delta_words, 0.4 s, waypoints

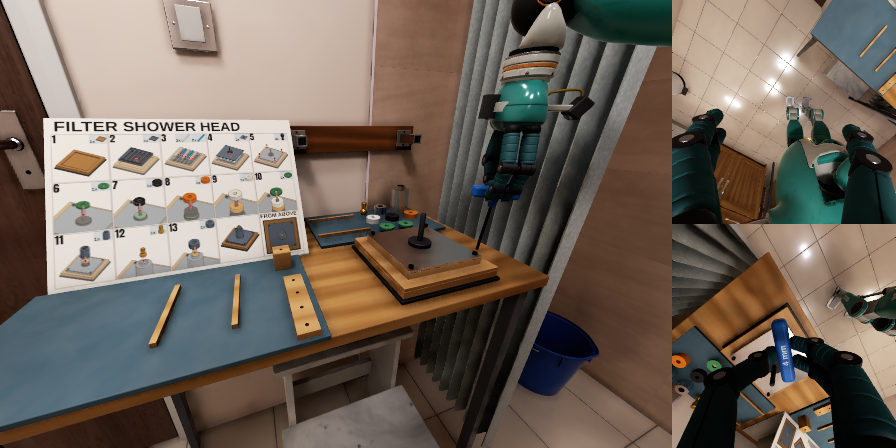R 251 91 373, -2 100 0, -19 0 -98, 10, tips 0 -13 145, 12 13 146, -12 15 146. L -298 -138 -91, 0 100 0, 62 0 78, 126, tips 0 75 145, 12 -74 147, -12 -74 147. Base. Head -52 22. Camera 251, 0 37 93, 100 0 0

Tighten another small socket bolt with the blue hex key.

R down 1 away 3 tipaway 1 ccw 42 close 10t500519491i500488495m500481492 L right 0 B500500500
